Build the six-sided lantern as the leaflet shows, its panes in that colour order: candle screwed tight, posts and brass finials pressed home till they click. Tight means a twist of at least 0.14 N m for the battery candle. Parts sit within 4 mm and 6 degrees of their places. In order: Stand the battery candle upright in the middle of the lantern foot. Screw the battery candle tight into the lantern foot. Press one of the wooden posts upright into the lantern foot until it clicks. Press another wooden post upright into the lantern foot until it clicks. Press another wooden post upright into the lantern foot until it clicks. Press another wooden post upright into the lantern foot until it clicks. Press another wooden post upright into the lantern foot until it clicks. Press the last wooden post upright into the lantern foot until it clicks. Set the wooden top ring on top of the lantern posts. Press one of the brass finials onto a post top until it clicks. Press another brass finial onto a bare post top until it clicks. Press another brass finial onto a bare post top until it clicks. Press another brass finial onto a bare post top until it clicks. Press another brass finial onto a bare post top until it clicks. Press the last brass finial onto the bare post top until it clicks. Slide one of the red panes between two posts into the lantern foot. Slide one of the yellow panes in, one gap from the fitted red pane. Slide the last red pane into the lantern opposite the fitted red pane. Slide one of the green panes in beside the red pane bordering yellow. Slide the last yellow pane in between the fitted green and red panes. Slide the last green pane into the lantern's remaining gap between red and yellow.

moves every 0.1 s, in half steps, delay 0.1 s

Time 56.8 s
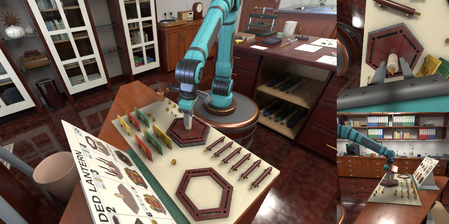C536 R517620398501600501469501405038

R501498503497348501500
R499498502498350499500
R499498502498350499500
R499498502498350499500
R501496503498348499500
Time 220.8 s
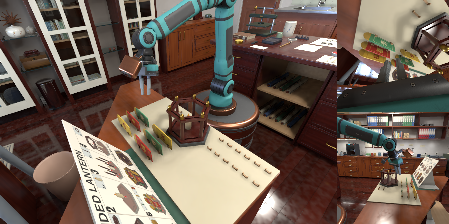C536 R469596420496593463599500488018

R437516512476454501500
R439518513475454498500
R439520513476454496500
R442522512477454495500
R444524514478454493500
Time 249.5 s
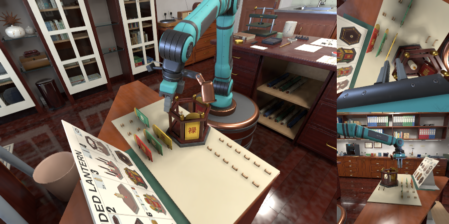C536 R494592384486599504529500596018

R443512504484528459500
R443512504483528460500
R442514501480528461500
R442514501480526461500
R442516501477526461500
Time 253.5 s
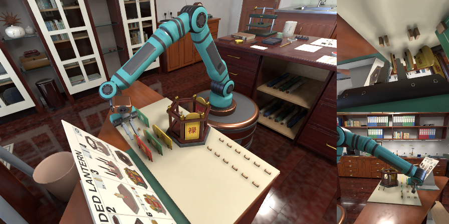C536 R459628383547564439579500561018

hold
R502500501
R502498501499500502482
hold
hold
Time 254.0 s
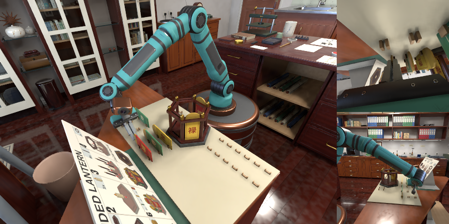C536 R459629383547564439579500561003

hold
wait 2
R502478501
R502456501502500501500
R503428502508500505500
R505412503517502514500
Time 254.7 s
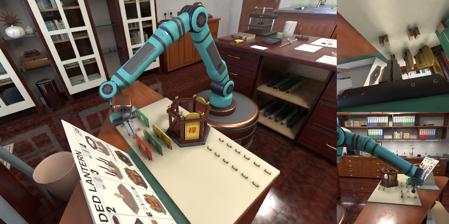C536 R459627383547564439579500561003

R508406505526502522500
R513406506535500527500
R517410506538500529500
R519412507542500532500
R523414508540500533500
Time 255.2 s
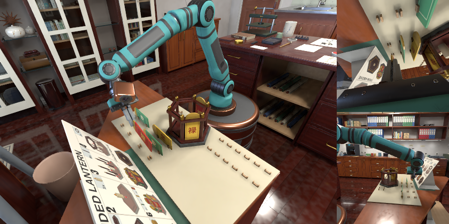C536 R461609384536581454579500561003

R528414508540500533500
R535416508542500532500
R538414508542502532500
R542418508542502532500
R547420509542502532500
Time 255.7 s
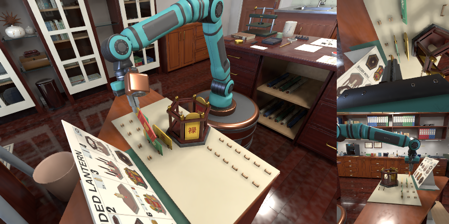C536 R466593385516596479580500560003

R551420509542500532500
R553422510542500532500
R554424509542500532500
R557428508542500532500
R561430509542500532500
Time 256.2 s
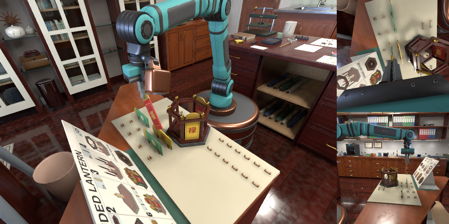C536 R476578387495600507580500560003

R566432509542500532500
R568432508542500532500
R571434508542502532500
R573438509542502532500
R574444507541502529500
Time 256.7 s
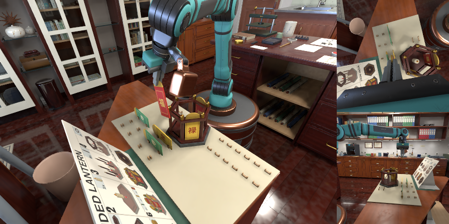C536 R489565388474590534580500560003

R575460506534500524500
R571480505527500517500
R551502502517500511500
R529514502
R511516502
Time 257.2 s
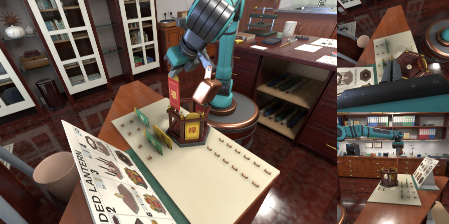C536 R502560388462577551580500560003

hold
hold
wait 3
R500498504
R497498505
hold
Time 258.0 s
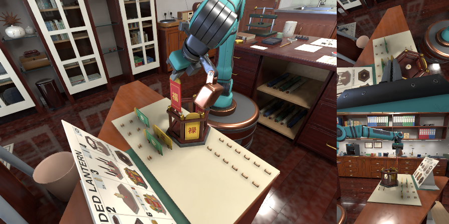C536 R503562388462577552580500559003

hold
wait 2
R500498504
R500502504
R500514504
R501524503
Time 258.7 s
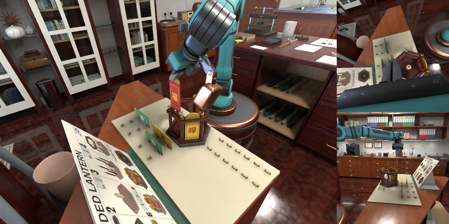C536 R502563389462577552580500559003

R501530503
R501528503
R501522503
R499516502
R499512502
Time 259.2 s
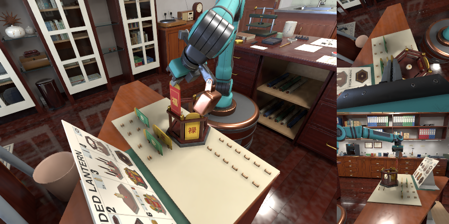C536 R502568389462577552580499559003

R498510503
R500506504
hold
hold
hold
R499518502
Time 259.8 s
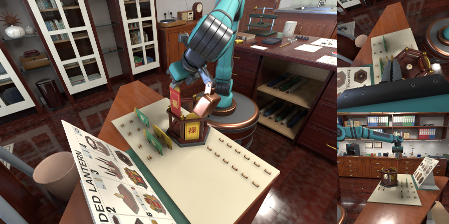C536 R502570389462577552580500559003

R499540502
R501560503
R501568503
R501572503
R501572503
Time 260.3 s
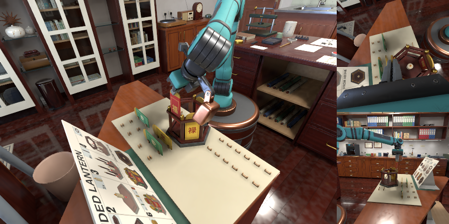C536 R502578389462577552580499559003

R501572503
R501568503
R501558503
R501544503
R499532502
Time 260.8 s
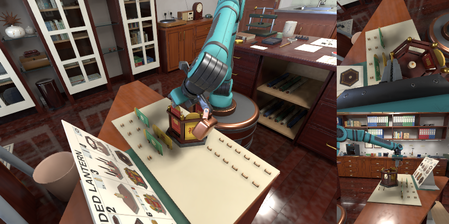C536 R502592389462577552580499559003

R501524503
R501520503
R501516503
R499510502
hold
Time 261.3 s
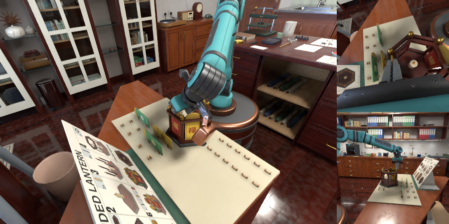C536 R502598389462577552580500559003

hold
hold
R501498503500500500515
hold
hold
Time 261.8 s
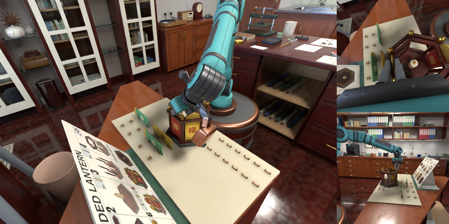C536 R502599389462577552580499559018

hold
R503486499
R506468494
R513450494498500499500
R518438502495500497500
